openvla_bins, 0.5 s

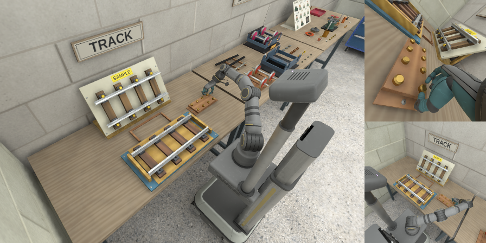R 178 -192 1462, -9 68 73, -94 19 -29, 15, tips 14 20 90, 14 59 91, 5 37 63. Base. Camera 969, 4 -67 -74

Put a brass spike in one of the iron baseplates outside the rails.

128 129 129 128 128 128 31 129 132 128 128 124 128 128 128 128 128 128 128
